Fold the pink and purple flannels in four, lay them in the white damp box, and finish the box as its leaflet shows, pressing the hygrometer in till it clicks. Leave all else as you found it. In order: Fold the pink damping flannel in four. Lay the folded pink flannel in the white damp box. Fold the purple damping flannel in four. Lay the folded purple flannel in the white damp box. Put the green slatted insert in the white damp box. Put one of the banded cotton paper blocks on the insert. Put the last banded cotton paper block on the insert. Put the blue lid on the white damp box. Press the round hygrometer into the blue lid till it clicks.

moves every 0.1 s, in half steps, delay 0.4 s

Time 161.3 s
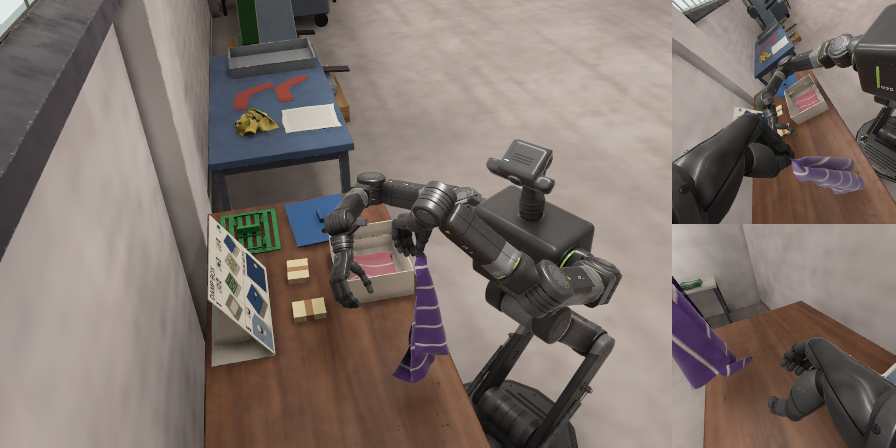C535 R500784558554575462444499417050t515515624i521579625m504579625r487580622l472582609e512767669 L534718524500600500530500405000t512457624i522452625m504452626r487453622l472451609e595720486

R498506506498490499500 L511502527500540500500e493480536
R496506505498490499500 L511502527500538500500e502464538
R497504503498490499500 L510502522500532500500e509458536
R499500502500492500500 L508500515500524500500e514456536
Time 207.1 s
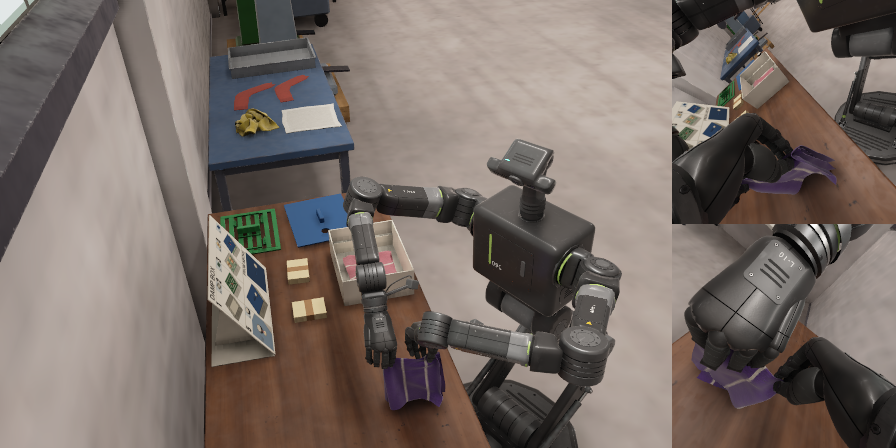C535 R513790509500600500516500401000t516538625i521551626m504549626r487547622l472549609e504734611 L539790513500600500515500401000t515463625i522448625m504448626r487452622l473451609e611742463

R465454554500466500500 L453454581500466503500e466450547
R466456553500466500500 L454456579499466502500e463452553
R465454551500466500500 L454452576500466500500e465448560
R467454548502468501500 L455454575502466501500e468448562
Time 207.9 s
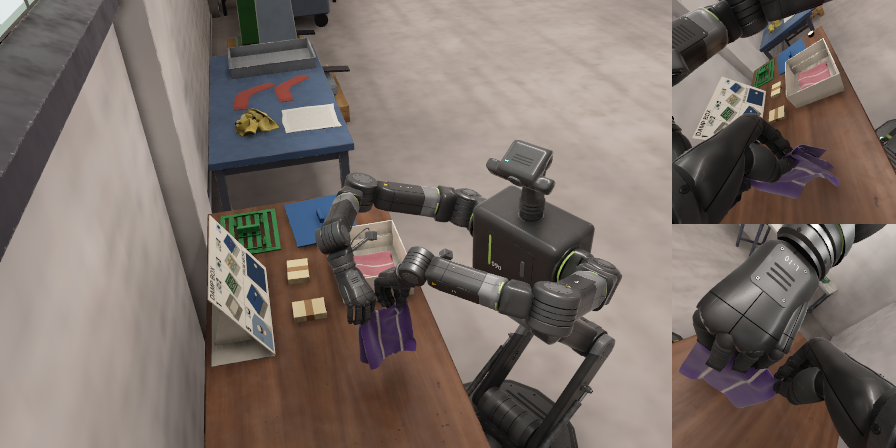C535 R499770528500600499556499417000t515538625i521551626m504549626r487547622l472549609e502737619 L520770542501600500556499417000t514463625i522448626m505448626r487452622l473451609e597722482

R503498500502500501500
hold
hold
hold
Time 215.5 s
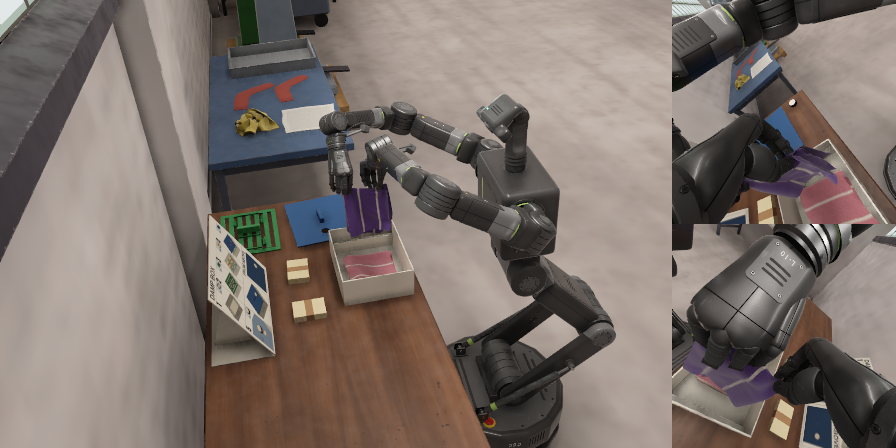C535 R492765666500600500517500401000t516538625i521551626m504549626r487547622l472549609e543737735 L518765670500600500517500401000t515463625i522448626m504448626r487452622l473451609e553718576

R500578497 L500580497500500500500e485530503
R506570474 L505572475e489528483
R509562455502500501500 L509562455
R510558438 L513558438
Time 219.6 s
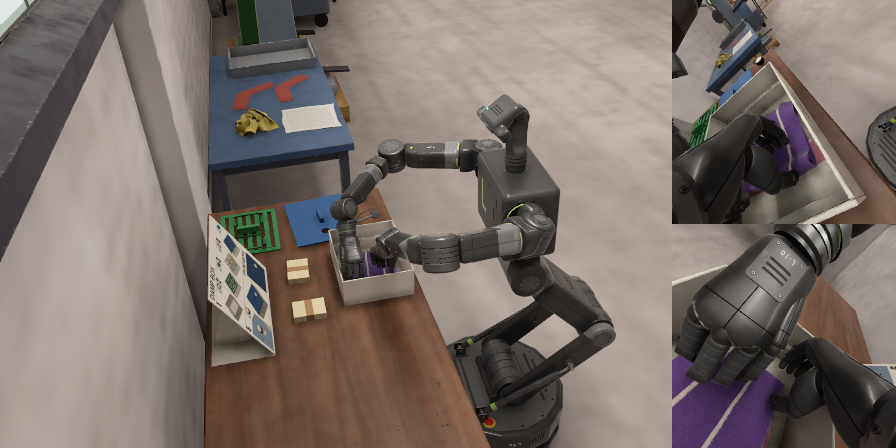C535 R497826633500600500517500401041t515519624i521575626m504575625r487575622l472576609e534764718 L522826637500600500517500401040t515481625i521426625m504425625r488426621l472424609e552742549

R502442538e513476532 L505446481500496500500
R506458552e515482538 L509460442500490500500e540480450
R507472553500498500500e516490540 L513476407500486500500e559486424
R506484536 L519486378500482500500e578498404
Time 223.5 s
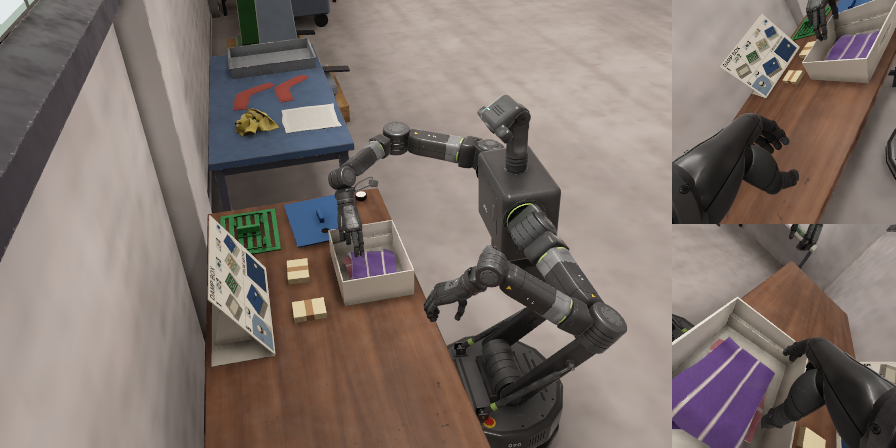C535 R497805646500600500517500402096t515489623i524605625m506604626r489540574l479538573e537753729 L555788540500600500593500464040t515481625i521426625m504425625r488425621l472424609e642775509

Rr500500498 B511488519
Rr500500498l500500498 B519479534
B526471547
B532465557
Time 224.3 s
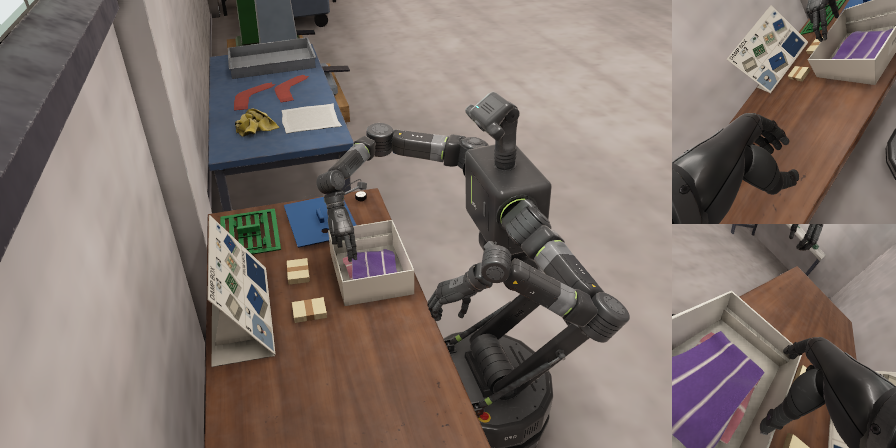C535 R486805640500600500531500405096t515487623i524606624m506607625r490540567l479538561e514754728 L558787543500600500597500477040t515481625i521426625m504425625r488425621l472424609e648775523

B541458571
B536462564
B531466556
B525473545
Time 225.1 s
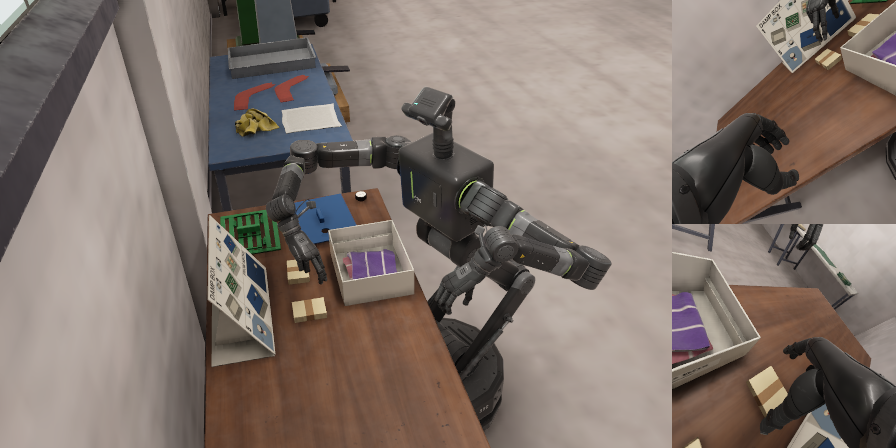C535 R459805612500600500565500424096t515487623i524606624m506607625r490540567l479539560e452753704 L563788551500600500599500516040t515481625i521426625m504425625r488425621l472424609e654775568

hold
hold
hold
hold
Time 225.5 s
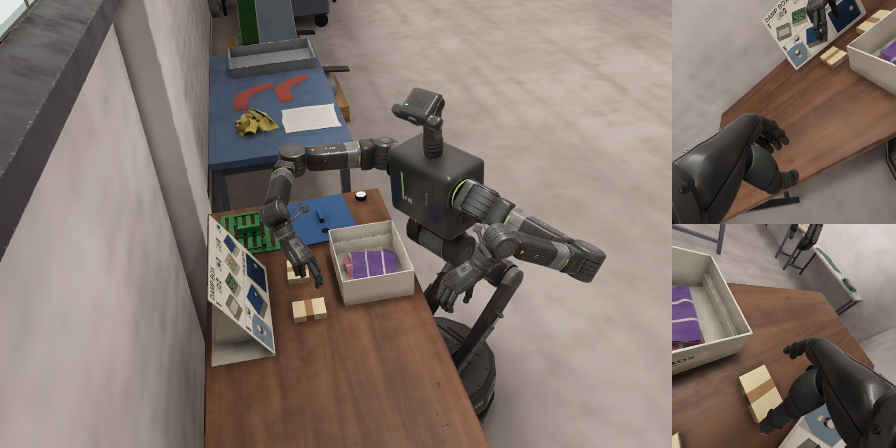C535 R457805610500600500568500426096t515487623i524606624m506607625r490540567l479539560e447753701 L563788552500600500598500520040t515481625i521426625m504425625r488425621l472424609e654775572

hold
hold
hold
R484500531500504500500t500504501i500496501m500495500
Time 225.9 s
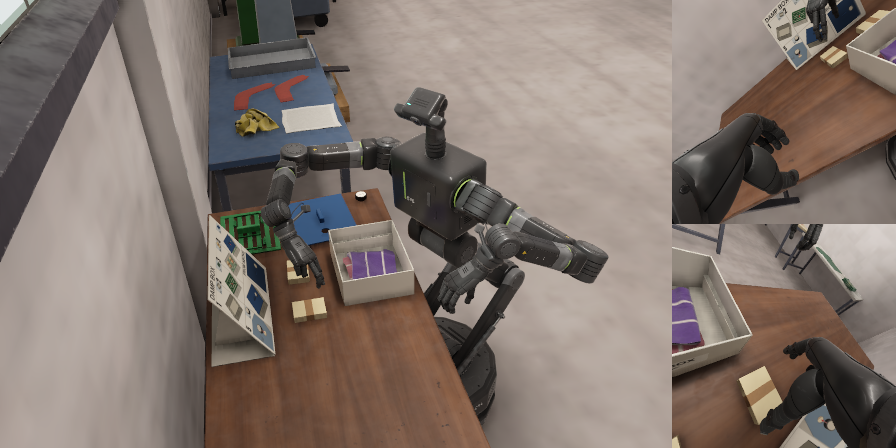C535 R458805609500600500568500426096t515487623i524606624m506607625r490540567l479539560e447753701 L564788551500600501598500519040t515481625i521426625m504425625r488425621l472424609e654775572

R464504564500510500500t500510502i500490502m500490500
R446508598500514500500t500511501i500488501m500488500e493504599
R439508616498516499500t500513500i500488500m500488500e498506611
R431508628500520500500t500510500i500490500m500488500e506506617
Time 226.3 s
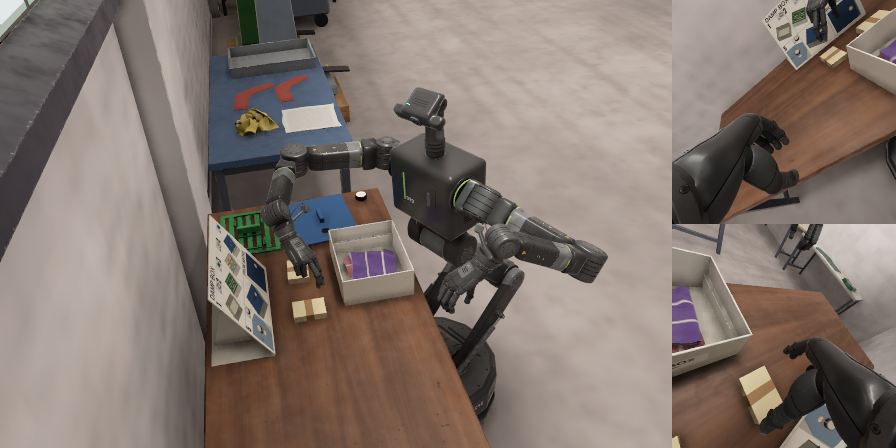C535 R458805610500600500568500426096t515487623i524606624m506607625r490540567l479539560e447753701 L564788551500600501598500519040t515481625i521426625m504425625r488425621l472424609e654775572

R430510629500520500500t500511500i500490500m500488500e514508614
R430510629500520500500t500513500i500489500m500488500e522508610
R431512628500518500500t500512500i500490500m500488500e529508603
R429510628501518498500t500509500i500495500m500495500
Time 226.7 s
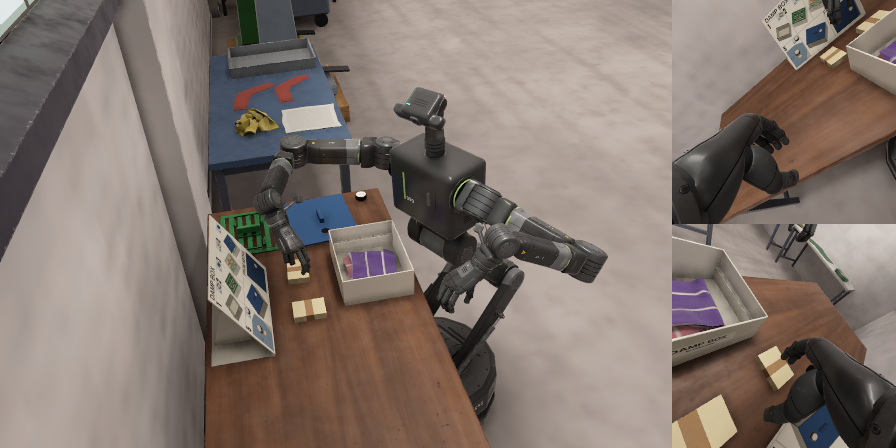C535 R445807633500600500558500419072t515503624i524590626m506590625r490540567l479539560e446755725 L564788552500600500598500519040t515481625i521426625m504425625r488425621l472424609e654775572

R428510625501518498500t500503500i500495500m500496500 L499498502
R426510626501520498500t500502500m500498500
R424508624502518501500t501504499i500495499m500495499r500501499l500500499
R424506624502518501500t500501500i500499500m500499500l500500499
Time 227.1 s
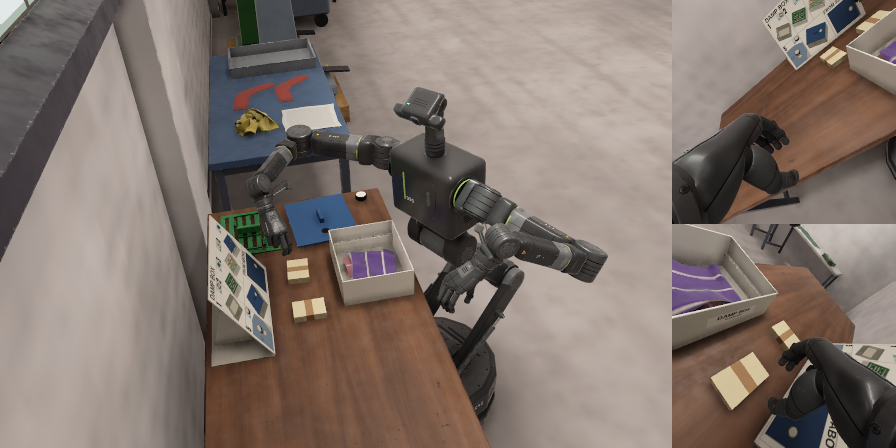C535 R431809659500600499547500412045t515517624i524578626m506576625r490540567l479539560e452757746 L564788552500600500598500519040t515481625i521426625m504425625r488425621l472424609e654775572

R423508623502518501500l501500500e522500536
R423508623500518500500l500500501e515498523
R424508621500518500500e510500513
R429510615502516501500
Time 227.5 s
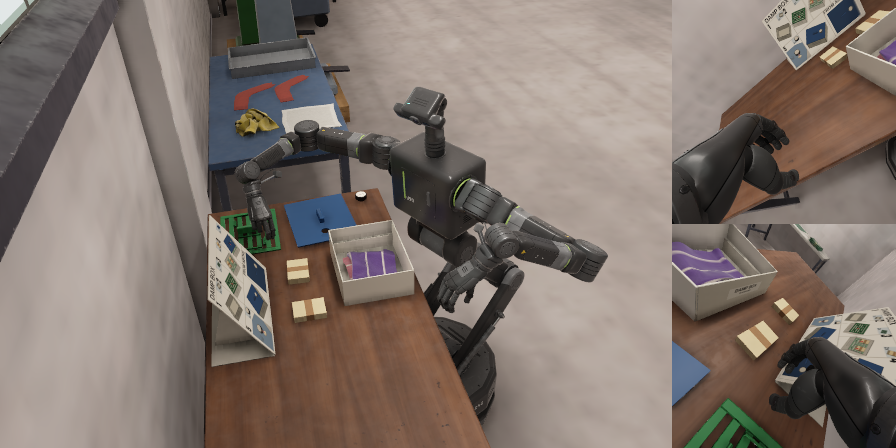C535 R417811681500600500536500407038t515520624i524574625m506573625r490540566l479539559e457759757 L564788552500600500598500519040t515481625i521426625m504425625r488425621l472424609e654775572

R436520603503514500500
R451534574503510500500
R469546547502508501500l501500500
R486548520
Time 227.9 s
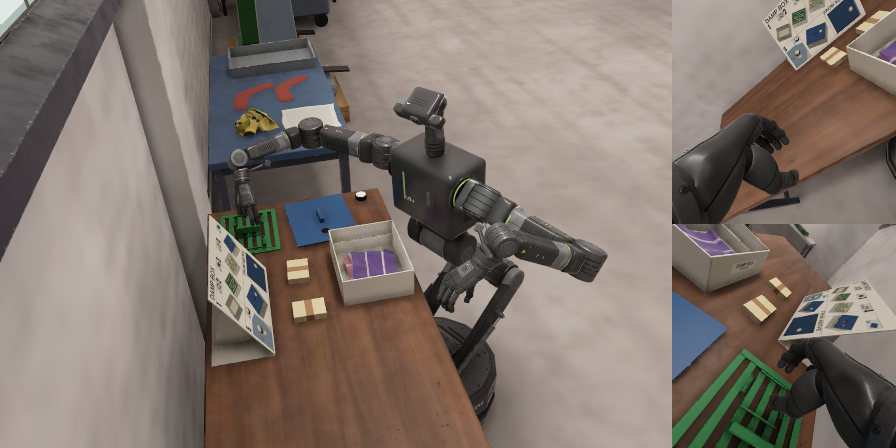C535 R402813706500600499524499403041t515519624i524575626m506574625r490541566l478539560e460759762 L564787552500600500598500519040t515481625i521426625m504425625r488425621l472424609e654775572

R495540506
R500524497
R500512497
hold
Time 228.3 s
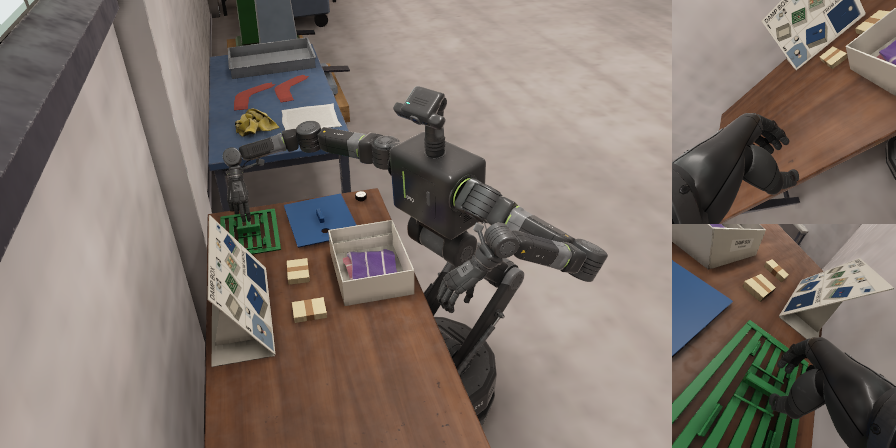C535 R393820720500600500517500401041t515519624i524575626m506574625r490541566l479539560e459762760 L564788552500600500598500519040t515481625i521426625m504425625r488425621l472424609e654775572

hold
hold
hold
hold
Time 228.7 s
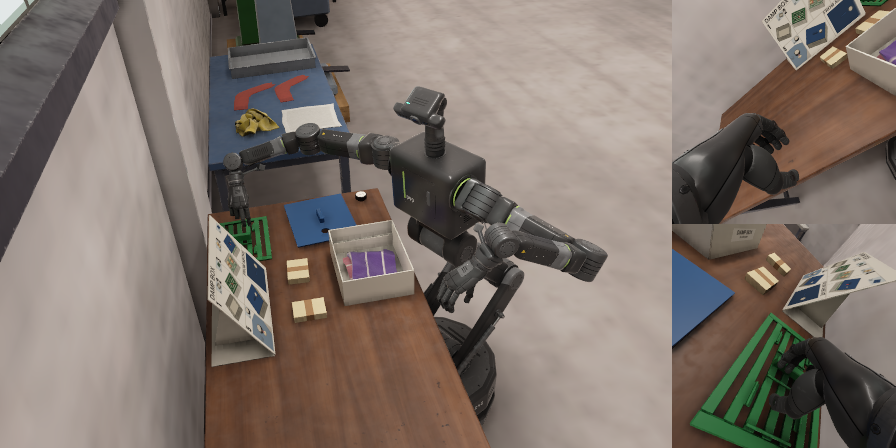C535 R392825720500600500517500401041t515519624i524575626m506574625r490541566l479539560e458764759 L564787552500600500598500519040t515481625i521426625m504425625r488425621l472424609e654775572

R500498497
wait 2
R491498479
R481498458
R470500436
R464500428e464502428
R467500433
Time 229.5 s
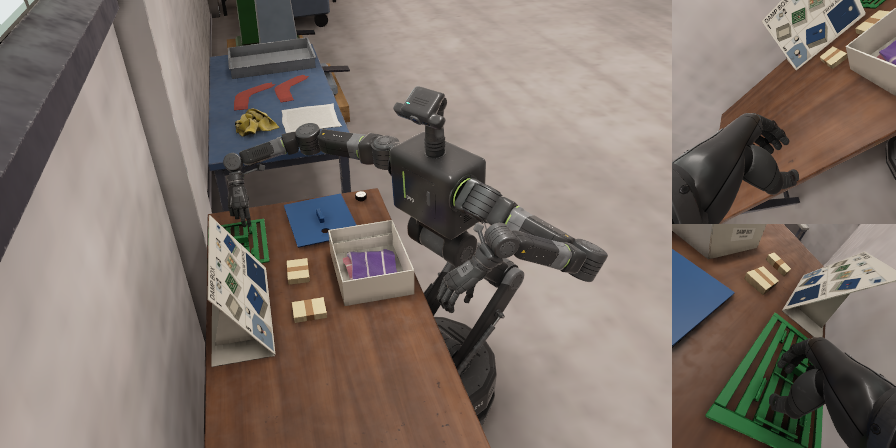C535 R392825720500600500517500401041t515519625i524575626m506574625r490541566l479539560e458764759 L564787552500600500598500519040t515481625i521426625m504425625r488425621l472424609e654775572

R474498450500500500500
R485498471
R495498488
R500498497
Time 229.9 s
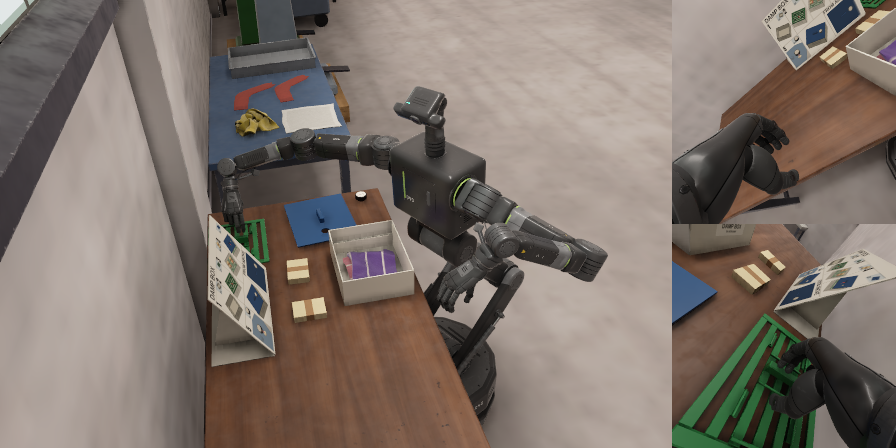C535 R387825709500600500517500401041t515519625i524575626m506574625r490541566l479539560e453765748 L564787552500600500598500519040t515481625i521426625m504425625r488425621l472424609e654775572

hold
hold
R499520502t500503500i500496500m500497500
R500540503t500509500i500490500m500491500
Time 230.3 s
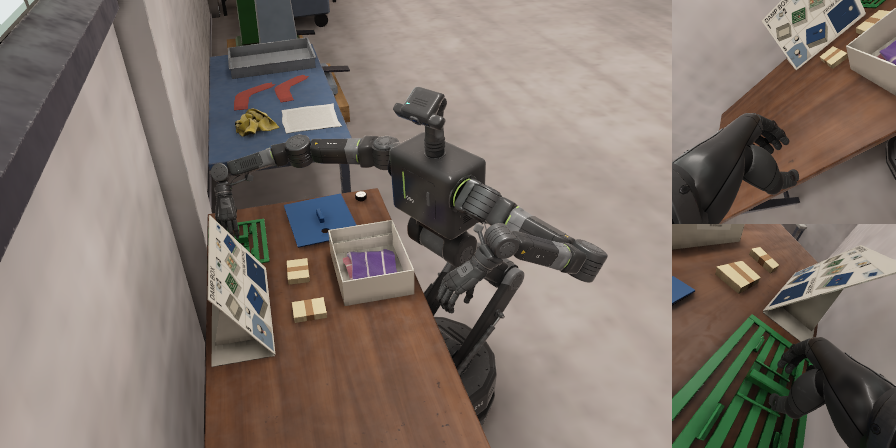C535 R384825702500600500517500401041t515519625i524575626m506574625r490541566l479539560e449765739 L564788552500600500598500519040t515481625i521426625m504425625r488425621l472424609e654775572

R499546502t500512500i500487500m500488500
R499538502t500512500i500486500m500487500
R500522500t500511500i500493500m500494500
Rt500504500i500495500m500494500
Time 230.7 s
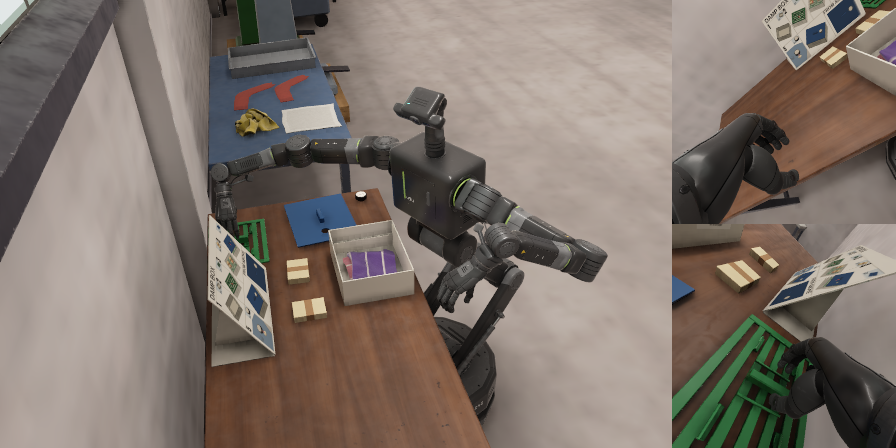C535 R384828702500600500517500401037t515520625i524573626m506573625r490541566l479539560e449767738 L564787552500600500598500519040t515481625i521426625m504425625r488425621l472424609e654775572

Rt500500499i500497499m500498499
Rt501510496i499492497m500494497r500500499l500500498
R500500500t502520492i498488495m499490495r500500497
R500496500t503527489i497486494m499488494l500500497
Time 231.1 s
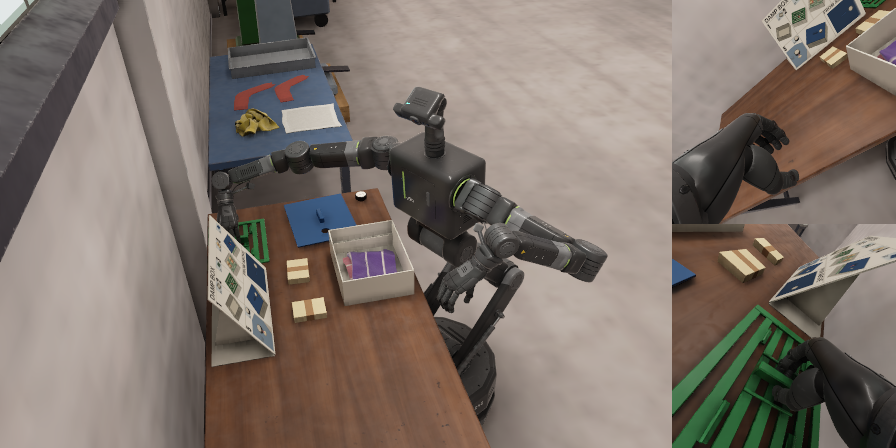C535 R383834702500600500517500401012t515533625i524560626m506560626r490541566l479539560e449770736 L564788552500600500598500519040t515481625i521426625m504425625r488425621l472424609e654775572

R501484498t503527489r500500497
R501470498i497486495r500500497l501501497
R501452498
R502438501m499488494r500500497l501501498
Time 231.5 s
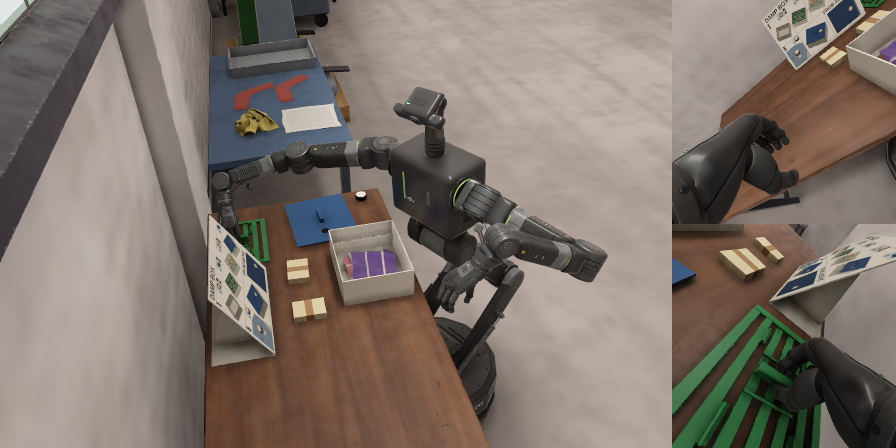C535 R383834702500600500517500401009t515533624i524557625m506558625r490541564l479539559e449770736 L564788552500600500598500519040t515481625i521426625m504425625r488425621l472424609e654775572

R504430501l500500498
R510426506500504500500t504525490m500489495r500501497l500500498e510460537
R524420515500510500500t504524491i497488495l500500498e523456566
R536412522500514500500t504523491m500490495r500501498l500501498e538458585
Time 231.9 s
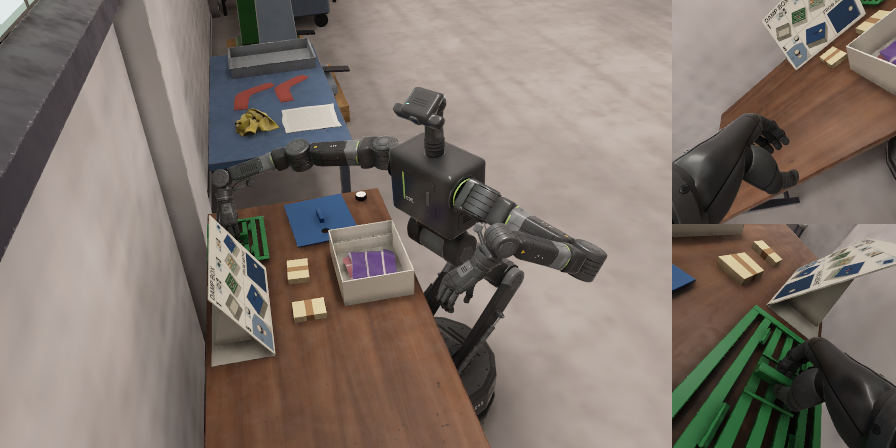C535 R383830702500600500517500401008t515534624i525557626m506558625r490540561l479540555e449768738 L564788552500600500598500519040t515481625i521426625m504425625r488425621l472424609e654775572

R542418525500514500500t503522492
R536430522500514500500t503520493i497489496m498491496r499501499
R524460515t503519493i497490496l500501499
Rr499501499
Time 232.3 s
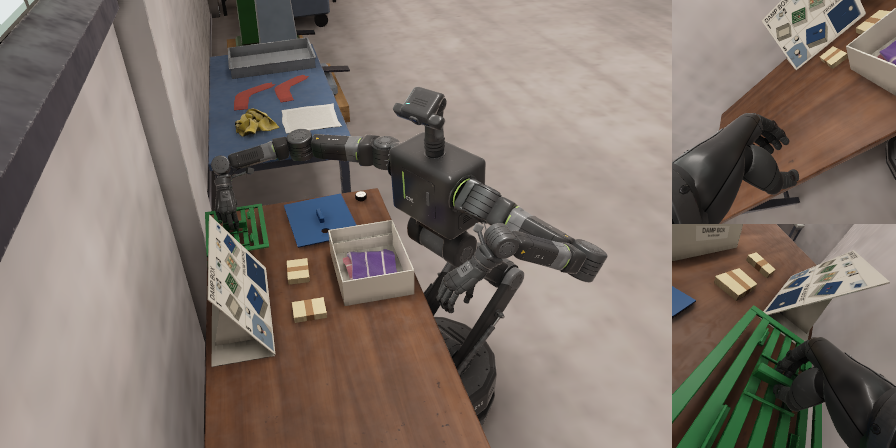C535 R386814704500600500512500401008t514534624i525557626m507558625r490541558l479540553e454759751 L564788552500600500598500519040t515481625i521426625m504425625r488425621l472424609e654775572

Rm500492496r500501499
Rt504521492i498488495m500491495
Rt504523491i498487495m500490495
B499503499
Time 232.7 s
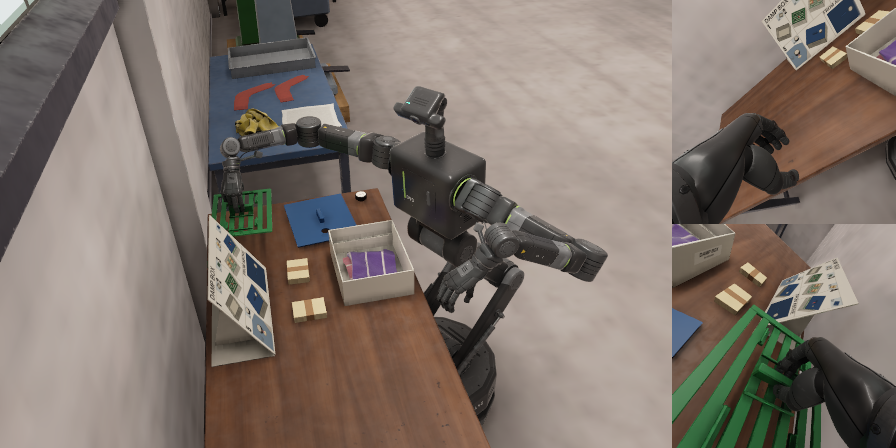C535 R393803708500600500505500400009t514534624i524557626m506558625r490542556l478542551e459756760 L564787552500600500598500519040t515481625i521426625m504425625r488425621l472424609e654775572

Rt504524490i497487495 B498511495
R503494497500502500500 B496522489
Rt503523491 B493534483
B491544479
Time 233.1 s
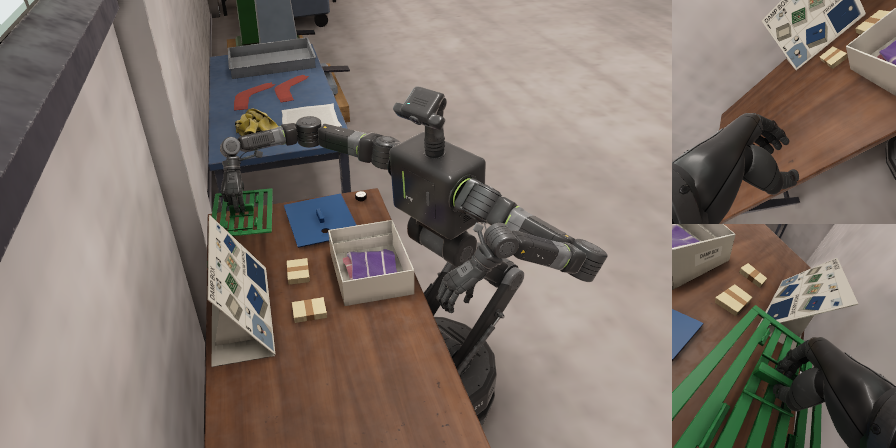C535 R392803708500600500505500400008t515534624i524557626m506558625r490543556l478542551e459756760 L564787552500600500598500519040t515481625i521426625m504425625r488425621l472424609e654775572

B490553475
B489559472
B488561471
Rt504522492i497488495 B488563470
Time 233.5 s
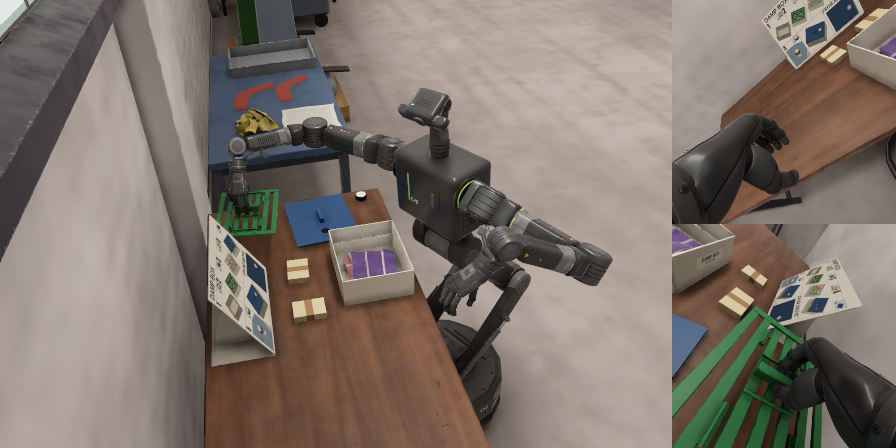C535 R402803707500600500500500400008t515534624i524557626m507558625r490543556l478542551e473756756 L567787545500600500599500516040t515481625i521426625m504425625r488425621l472424609e660775559

B488562470
B489558472
B490552475
B492545478
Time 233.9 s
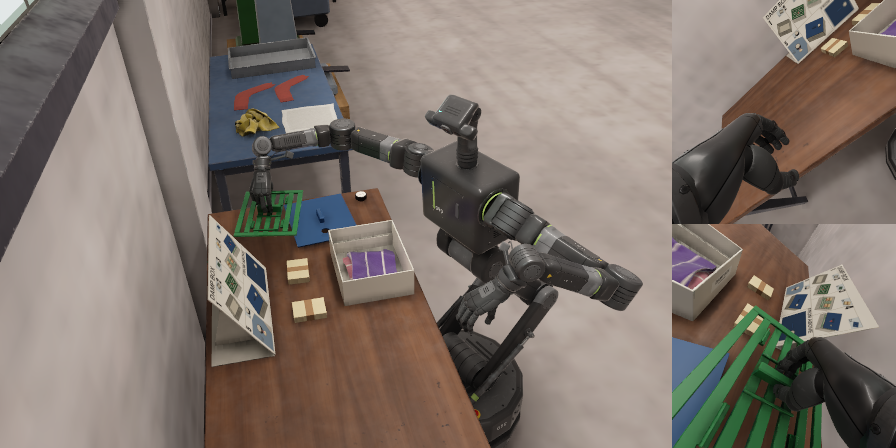C535 R425803703500600500492500400008t515534624i524557626m507558625r490543556l478542551e500756745 L576788527500600500600500507040t515481625i521426625m504425625r488425621l472424609e669775533

B493535483
Rt502521492m499491496 B495523489
B497512494
hold
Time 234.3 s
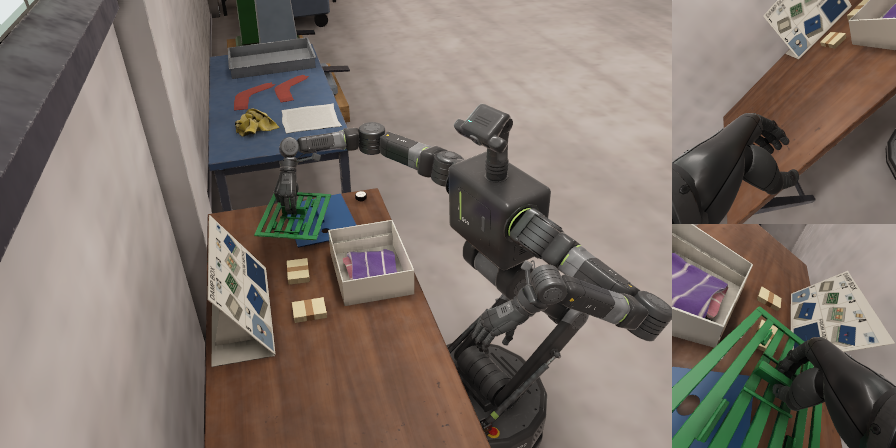C535 R444802698500600500485500401009t515534624i523558626m506558625r490543556l478542551e518756736 L582788511500600500600500500040t515481625i521426625m504425625r488425621l472424609e673775514

hold
hold
hold
hold
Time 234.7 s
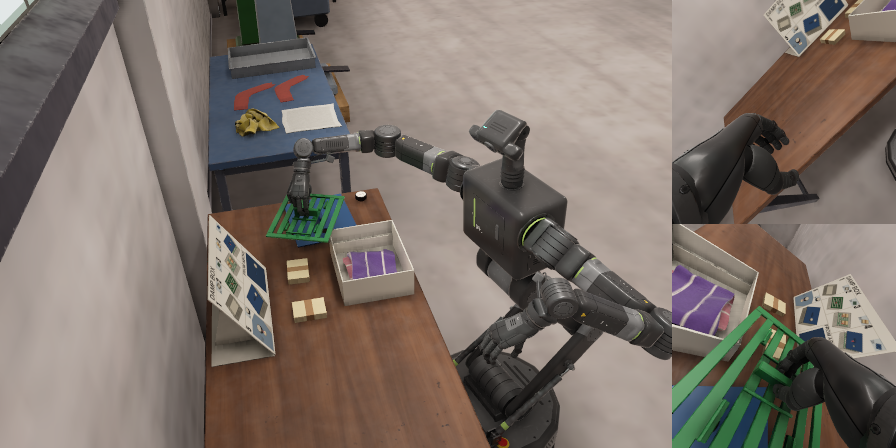C535 R453802695500600500481500402009t515534624i523558626m506558625r490543556l478542551e530756730 L584788503500600501600500496040t515481625i521426625m504425625r488425621l472424609e676775502

hold
hold
hold
R504496495
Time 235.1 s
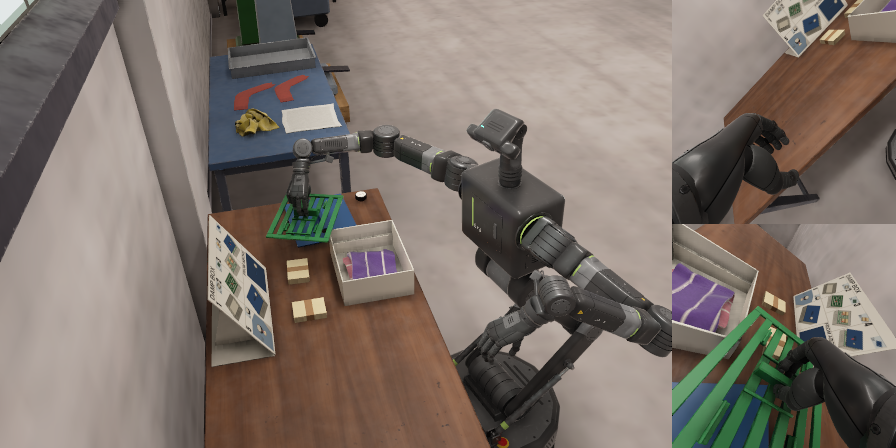C535 R452803696500600500481500402009t515534624i523558626m506558625r490543556l478542551e529756731 L583787504500600500600500496040t515481625i521426625m504425625r488425621l472424609e676775502

R522490474500496500500
R544484448500490500500
R569478422500482500500
R587476409500478500500
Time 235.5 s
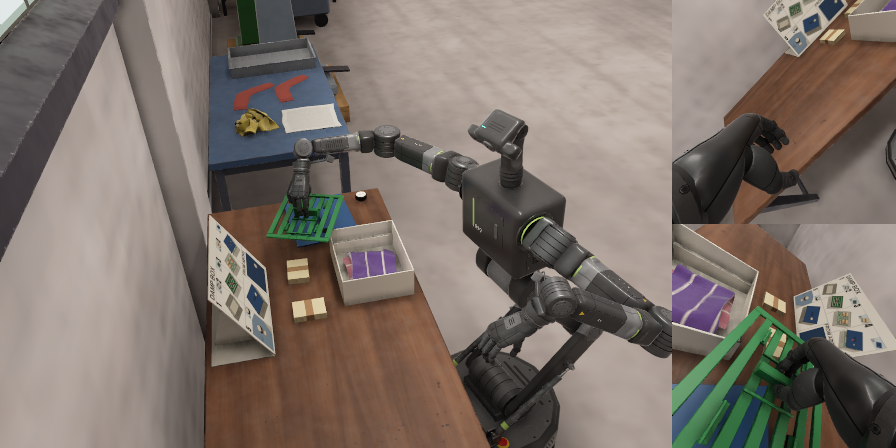C535 R453803696500600500481500402009t515534624i523558626m506558625r490543556l478542551e530756731 L583787504500600500600500496040t515481625i521426625m504425625r488425621l472424609e676775502

R601482405500470500500
R603492414498466499500
R589500434498466499500
R566502459498472499500
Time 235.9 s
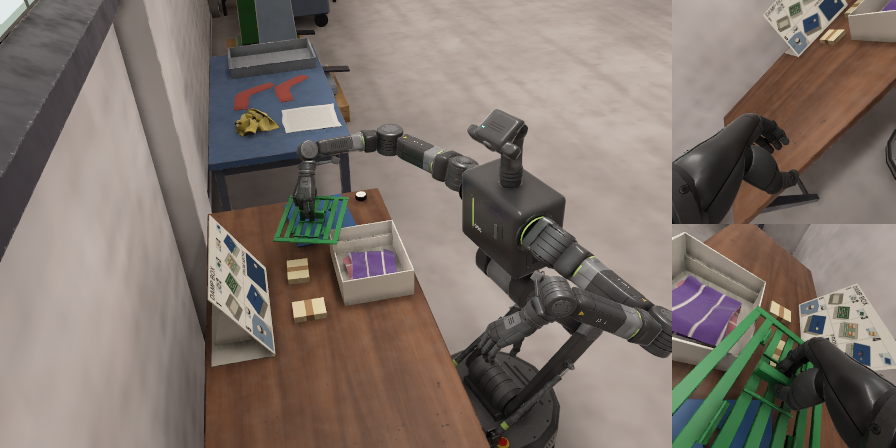C535 R463800684500600500489500401009t515534624i523558626m506558625r490543556l478542551e535757735 L583787504500600500600500496040t515481625i521426625m504425625r488425621l472424609e676775502

R539502478498484499500
R522500487
R509498492
R504498495
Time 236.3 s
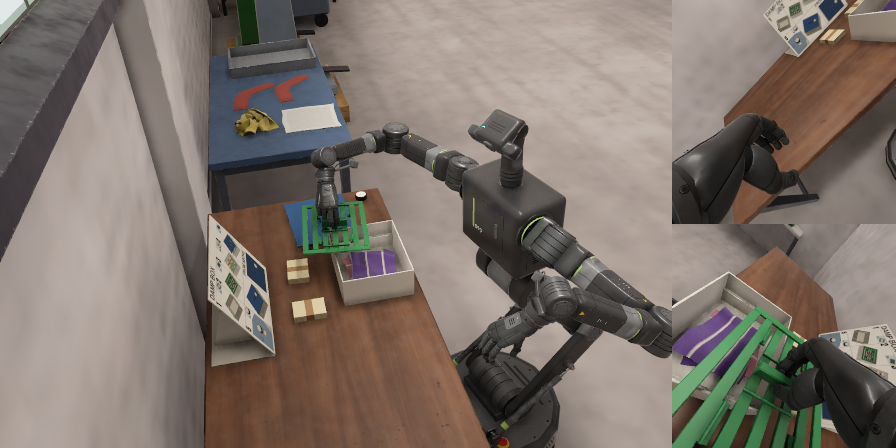C535 R481799670500600500509500400009t515534624i523558626m506558625r490543556l478542551e537757737 L583788504500600500600500496040t515481625i521426625m504425625r488425621l472424609e676775502

R501498498
hold
hold
R516498487502498501500
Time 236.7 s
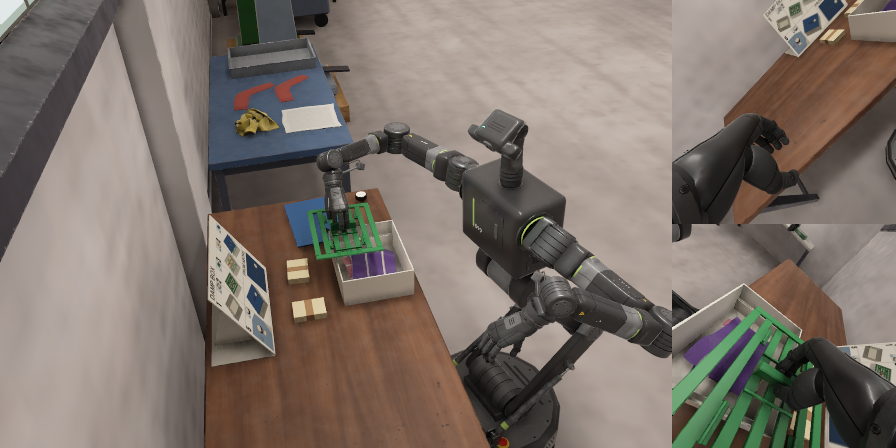C535 R487800667500600500516500401009t515534624i523558626m506558625r490543556l478542551e538758738 L583787504500600500600500496040t515481625i521426625m504425625r488425621l472424609e676775502

R530498473
R546498461500498503500
R556498453500500503500
R562498451500498503500
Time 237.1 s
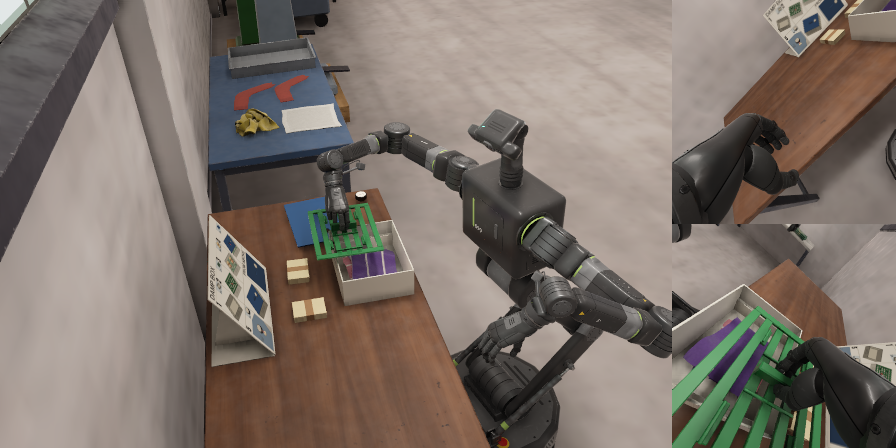C535 R487800666500600500516500401009t515534624i523558626m506558625r490543556l478542551e539758738 L583787504500600500600500496040t515481625i521426625m504425625r488425621l472424609e676775502

R561498449502498504500e502494504
R552498457e499494502
R540500465500500503500e496494499
R522506480
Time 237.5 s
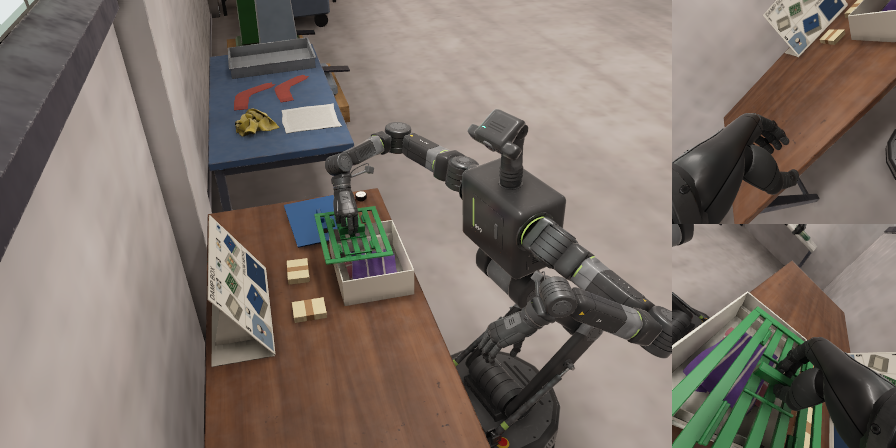C535 R495800659498600500517501402009t515534624i523558626m506558625r490543556l478542551e540758739 L583787504500600500600500496040t515481625i521426625m504425625r488425621l472424609e676775502

R506510492
R499512502
R499512502t501521492i499488495
R498514499
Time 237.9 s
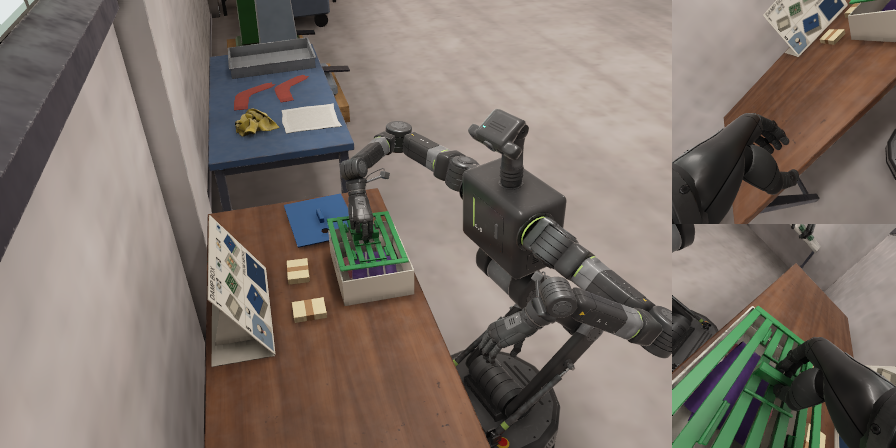C535 R506801651496600501518502402009t515534624i523558626m506558625r490543556l478542551e540757739 L584788504500600500600500496040t515481625i521426625m504425625r488425621l472424609e676775502

R498514499
R500512500
R500510500
R504508495
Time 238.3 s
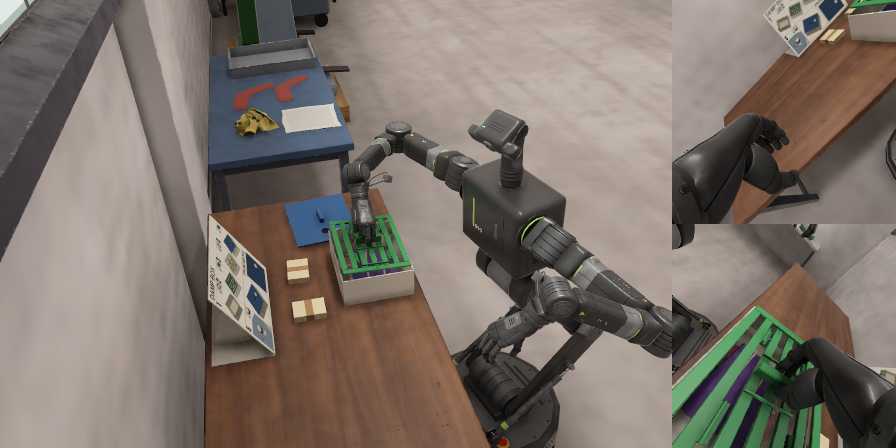C535 R507804650496600501518502402009t514534624i524558626m506558625r490543556l478542551e540758739 L583787504500600500600500496040t515481625i521426625m504425625r488425621l472424609e676775502

R508504494
R507506495497500497500t504521492i497490496m499489494
R501508498497500495500
R496510502497500495500
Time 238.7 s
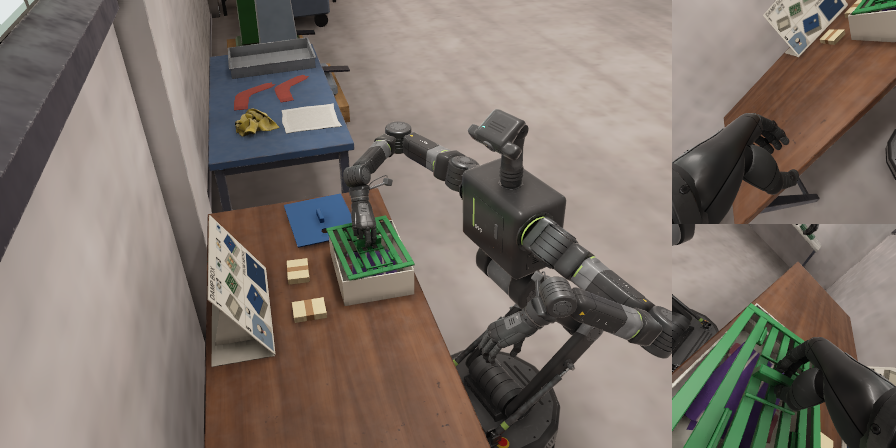C535 R507807650496600501518502402008t513534624i525557625m506559626r490543556l478542551e540758739 L583787504500600500600500496040t515481625i521426625m504425625r488425621l472424609e676775502

R493512502497500495500t504524491i498488496m500488495
R495512503498500496500t505525489i498487495m500487494
Rt505526489
hold
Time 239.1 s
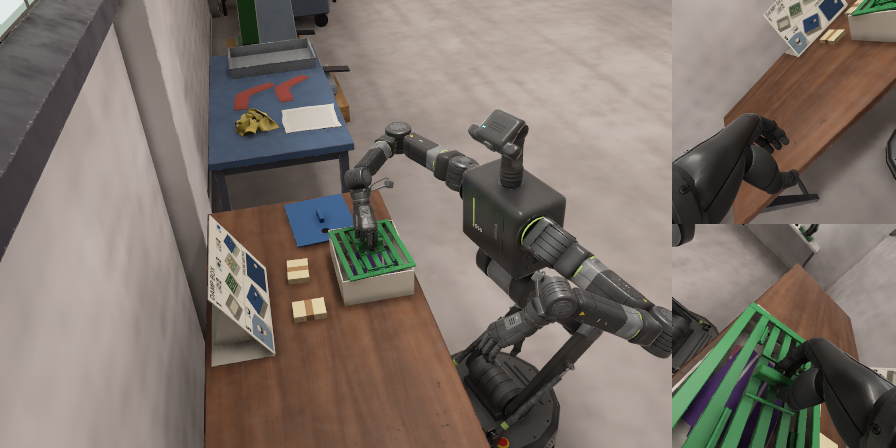C535 R509808649498600499518500402008t513534624i524557625m505558625r490543556l478542551e540759739 L584787504500600500600500496040t515481625i521426625m504425625r488425621l472424609e676775502

hold
R499502502
R499492502
R500480500503498500500
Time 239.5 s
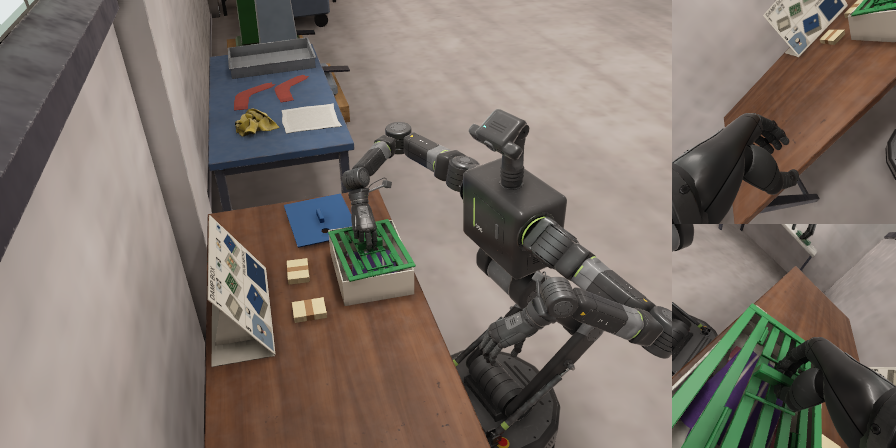C535 R508809649499600498518498402008t514535624i524557625m506558625r490543556l478542551e540759739 L584788504500600500600500496040t515481625i521426625m504425625r488425621l472424609e676775502

R501468498503500500500
R501466498503500500500t505524490m499488494
R501472498
R498482499t505523491i497488496
Rm500489495
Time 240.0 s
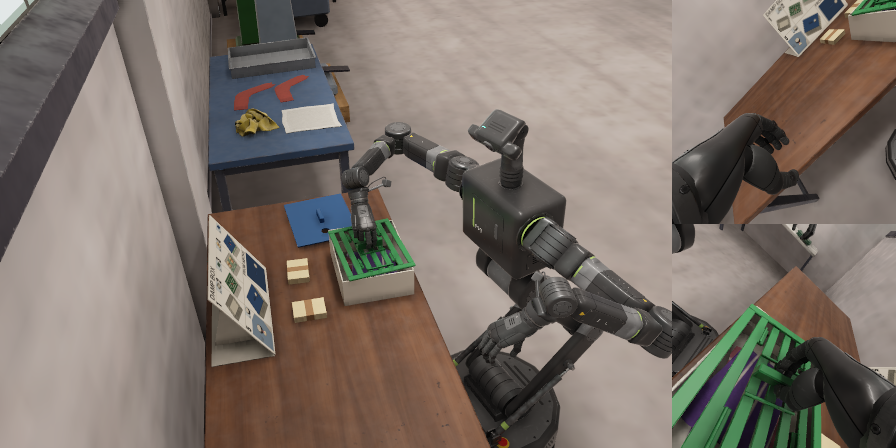C535 R508806649500600499519499402008t514534624i524557625m506558625r490543556l478542551e540758739 L583788504500600500600500496040t515481625i521426625m504425625r488425621l472424609e676775502

Ri497488495
Rt504522491
R500496500t503521492m500490496
Rt503520492
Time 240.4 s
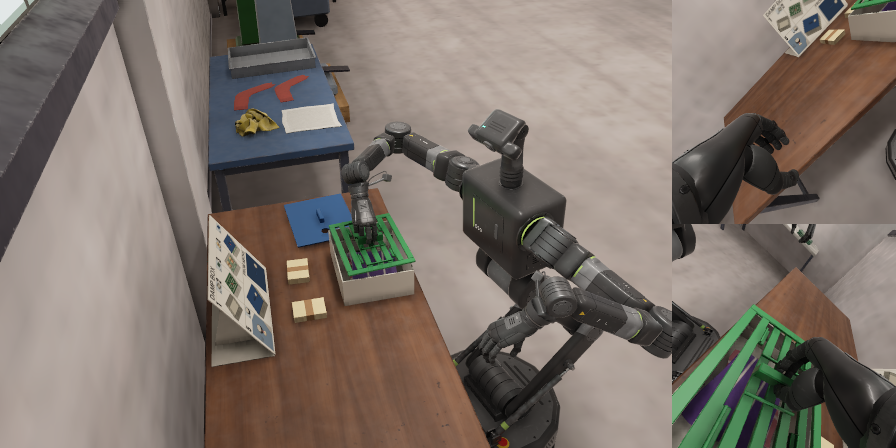C535 R509802649500600500518500402008t514534624i524557626m505558625r490543556l478542551e539758739 L583787504500600500600500496040t515481625i521426625m504425625r488425621l472424609e676775502

Rt503521492m499490495
R497496500498500499500
R496494502495502493500t503520492m499491495
R493492502491502489500
